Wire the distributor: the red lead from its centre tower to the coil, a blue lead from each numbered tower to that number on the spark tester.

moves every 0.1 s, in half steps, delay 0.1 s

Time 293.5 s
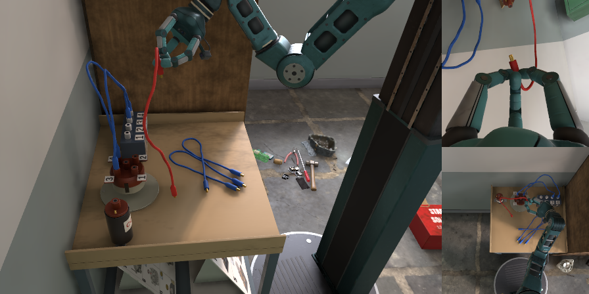C538 R471582434453539420542430442008t500490652i512507650m512493630e552591456

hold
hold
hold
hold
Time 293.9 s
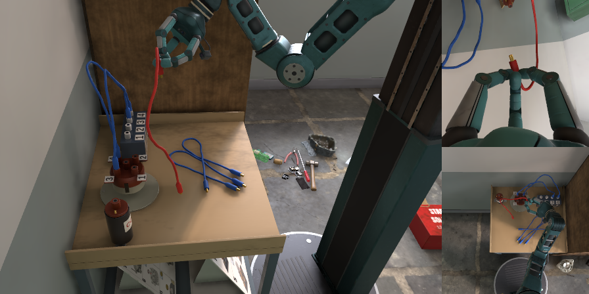C538 R471582434453539420542430442008t500490652i512507650m512493630e552591456

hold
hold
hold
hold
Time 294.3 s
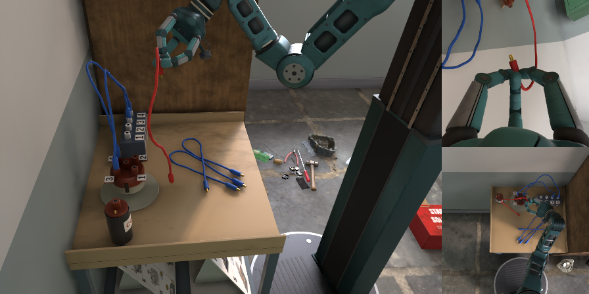C538 R471582434453539420542430442008t500490652i512507650m512493630e552591456

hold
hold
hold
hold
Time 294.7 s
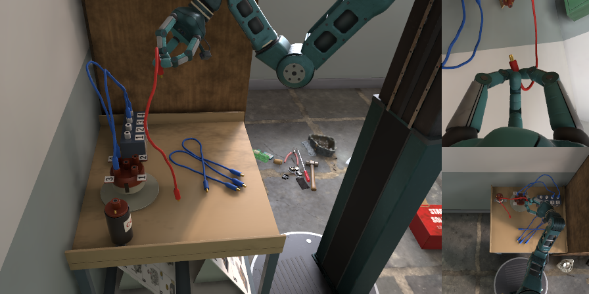C538 R471582434453539420542430442008t500490652i512507650m512493630e552591456

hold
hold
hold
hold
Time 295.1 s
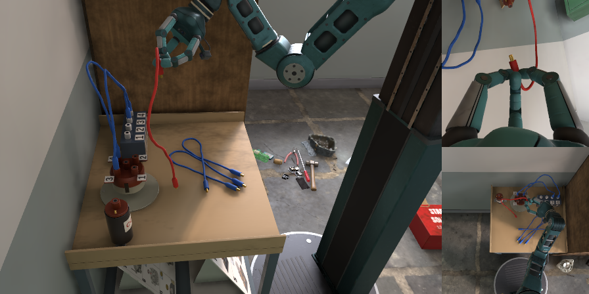C538 R471582434453539420542430442008t500490652i512507650m512493630e552591456

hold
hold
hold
R505508497
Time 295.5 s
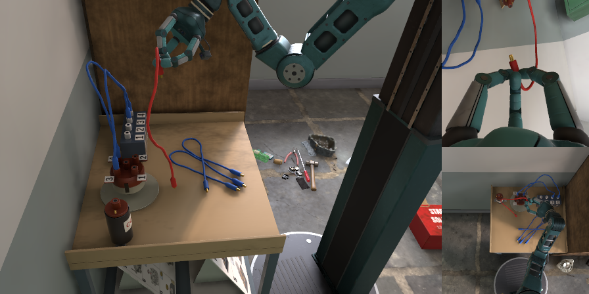C538 R471582434453539420542430442008t500490652i512507650m512493630e552591456

R509518491500504500500
R517534482500508500500
R522552473498512500500
R526572469498514500500
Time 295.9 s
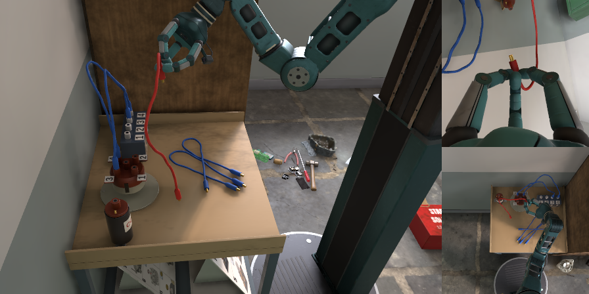C538 R472585433451539422540430440008t500490652i512507650m512493630e556593454

R528588472500514500500
R525600479500514500500
R518606488500512500500
R505604497500512500500
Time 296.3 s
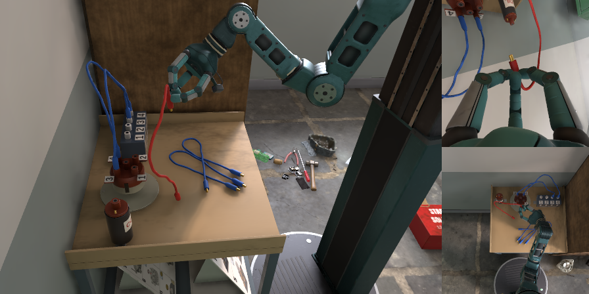C538 R477602427444538427534430437008t500490652i512507650m512493630e572600448

R488596502500514498500
R466580501500520498500
R444564498501526496500
R422546491500534498500
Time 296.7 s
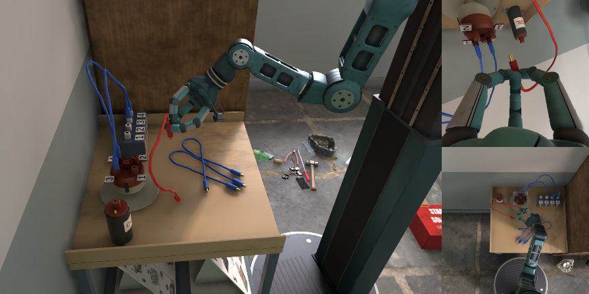C538 R475622427437539433527430434008t500490652i512507650m512493630e580601446

R411532488500536500500
R413526486502534502500
R423524487502528502500
R445522490502520502500
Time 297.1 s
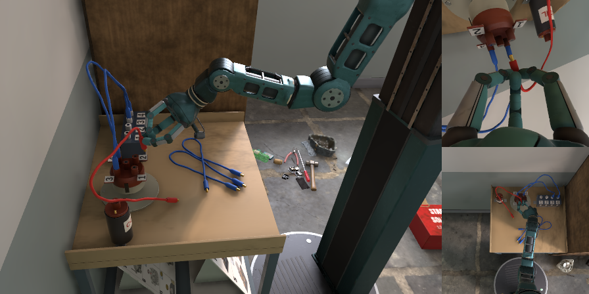C538 R458630426423539449512430430008t500490652i512507650m512493630e570599444

R463518493500512502500
R482514498500506500500
R492508499
R498504500
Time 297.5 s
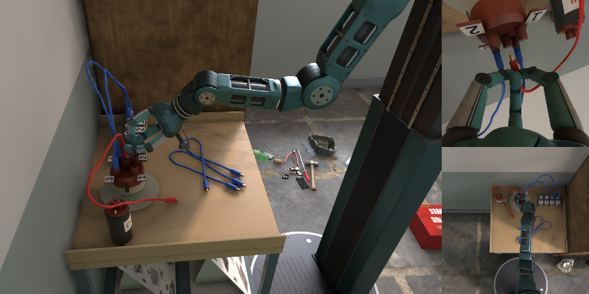C538 R449634424418538457505430429008t500490652i512507650m512493630e563597442

hold
hold
hold
R502504500497500504500
R504510501497500508500
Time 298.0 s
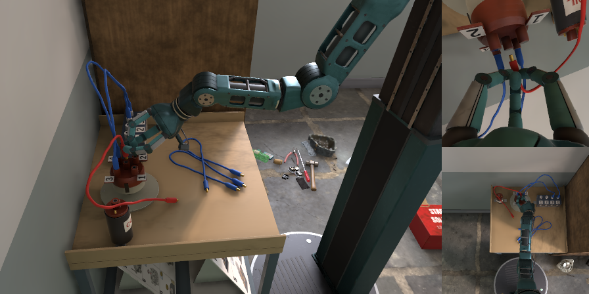C538 R449634424418538457505430428008t500490652i512507650m512493630e562597442

R504518501497500508500
R502520500497500508500
R502516500
R502512500
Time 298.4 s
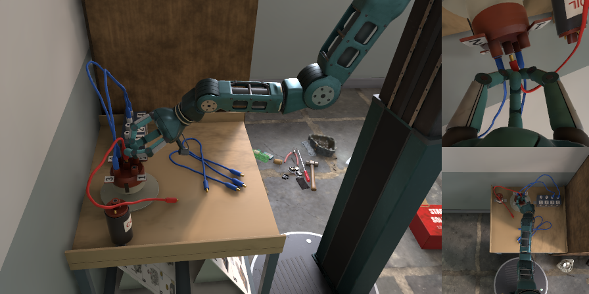C538 R449637424417533456509429430008t500490652i512507650m512493630e564597442

hold
hold
R500508500500500498500
hold
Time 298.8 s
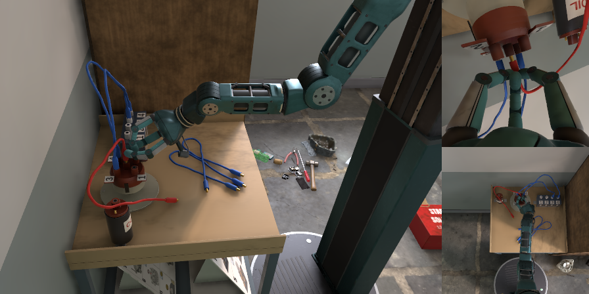C538 R449638424416532456510429430008t500490652i512507650m512493630e564597442

hold
hold
R504510501
R504512501
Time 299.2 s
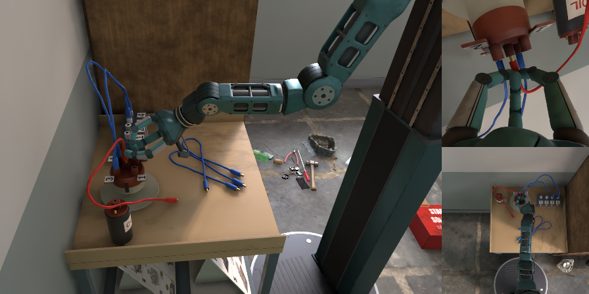C538 R449638424416531456510429431008t500490652i512507650m512493630e564597442

R504514501
R504516501
R504516501
hold
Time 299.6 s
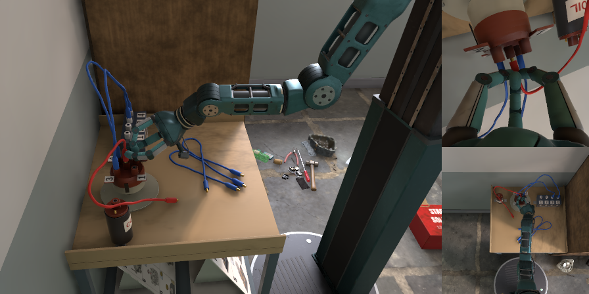C538 R449639424416531456510429431008t500490652i512507650m512493630e564597442

hold
hold
R504516501
R504520501
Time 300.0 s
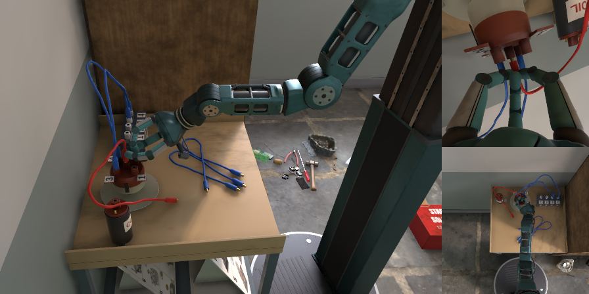C538 R449639424416531456510429431008t500490652i512507650m512493630e564597442

R506524501
R506528501
hold
hold
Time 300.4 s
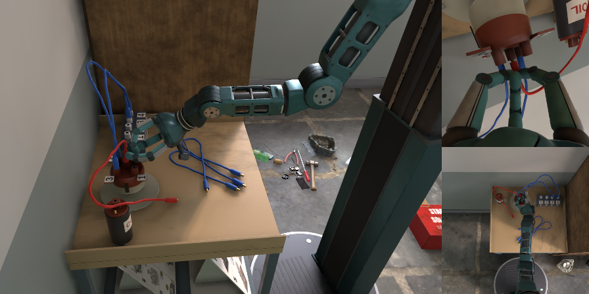C538 R450640424415530456511428431008t500491651i513508650m512493630e564597442

hold
hold
R506518501
hold
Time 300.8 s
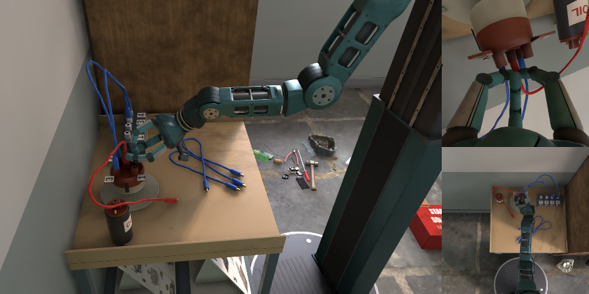C538 R449640424416530456511428431008t500491651i513508650m512493630e564597442

R506522501
R508524501
R508528501
R508530501
hold
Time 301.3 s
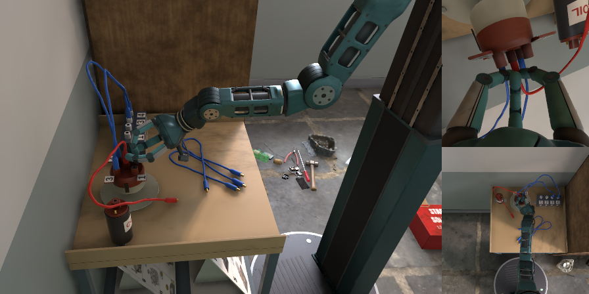C538 R449640424415529456511428431008t500492651i513508650m512493630e564597442

hold
R508520499
R508510499
R508500499
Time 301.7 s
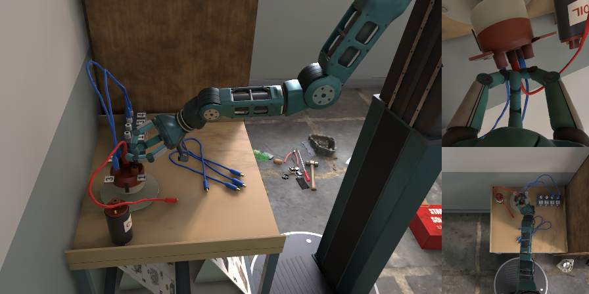C538 R449641425415529456511428431008t500492651i513508650m512493630e564597442

R508492499
R508492499
R508492499
hold
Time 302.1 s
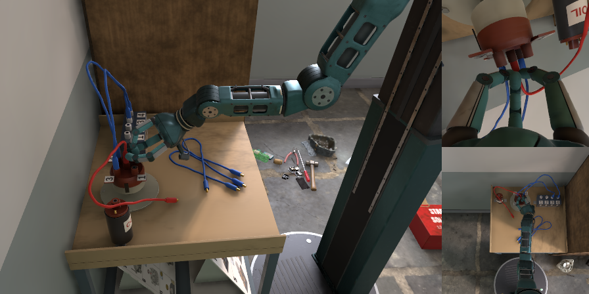C538 R449640425416532456509429430008t500491652i513508650m512493630e565598442

hold
Rt500491500i494496495
Rt500486498i511506499
Rt500485498i510506498
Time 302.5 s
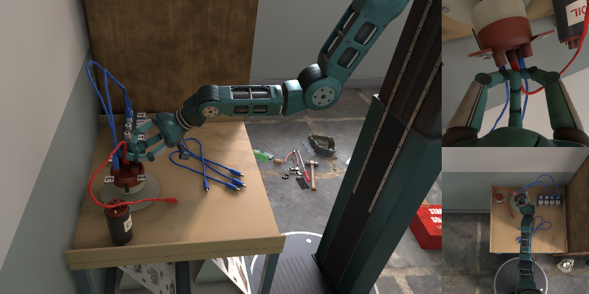C538 R450640424416532456509429430010t500488651i512507649m512493630e565598442

Rt500484498i512507500
Rt500494501i505503503
Rt500502501i500500504
R498500502t500508500i498499504
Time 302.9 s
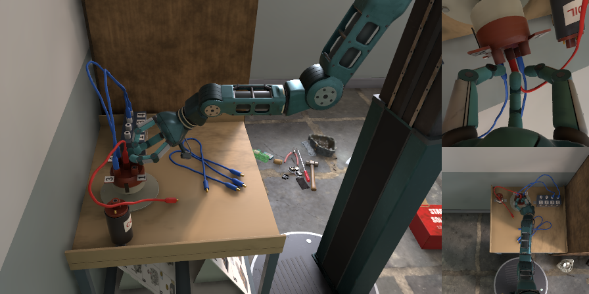C538 R451639424416532456509429430029t500472650i524514649m512493630e565598442

R500500502t500508498i497498502
Rt500505498
hold
R500500498t500500501
